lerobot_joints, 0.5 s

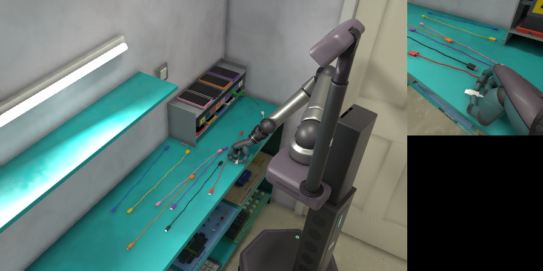R joints 69 77 44 122 12 6 -75, 376 45 797, -24 49 -84, 90 44 0, 2, tips 19 34 106, 19 57 108, 7 45 63, -10 43 56, -22 42 51. Torso joints 716. Base. Camera -466 1209 2165, 52 -57 -64, -73 -68 1
{"j1.pos": 68.6, "j2.pos": 76.9, "j3.pos": 44.4, "j4.pos": 122.2, "j5.pos": 12.2, "j6.pos": 6.3, "j7.pos": -75.2, "grip.pos": 2, "thumb_x.pos": 18.8, "thumb_y.pos": 34.0, "thumb_z.pos": 106.2, "index_x.pos": 18.9, "index_y.pos": 57.5, "index_z.pos": 107.8, "middle_x.pos": 6.6, "middle_y.pos": 44.7, "middle_z.pos": 63.3, "ring_x.pos": -10.4, "ring_y.pos": 43.3, "ring_z.pos": 56.1, "little_x.pos": -21.9, "little_y.pos": 42.2, "little_z.pos": 50.7, "t1.pos": 716.3, "forward.pos": 0.0, "left.pos": 0.0, "turn_left.pos": 0.0}

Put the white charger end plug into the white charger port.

{"j1.pos": 68.5, "j2.pos": 77.0, "j3.pos": 44.3, "j4.pos": 122.2, "j5.pos": 12.2, "j6.pos": 6.3, "j7.pos": -75.2, "grip.pos": 17, "thumb_x.pos": 17.8, "thumb_y.pos": 23.8, "thumb_z.pos": 106.7, "index_x.pos": 17.8, "index_y.pos": 69.2, "index_z.pos": 107.8, "middle_x.pos": 6.6, "middle_y.pos": 43.7, "middle_z.pos": 67.5, "ring_x.pos": -10.4, "ring_y.pos": 41.8, "ring_z.pos": 60.1, "little_x.pos": -21.4, "little_y.pos": 40.2, "little_z.pos": 52.7, "t1.pos": 716.4, "forward.pos": -0.2, "left.pos": 0.1, "turn_left.pos": 0.0}
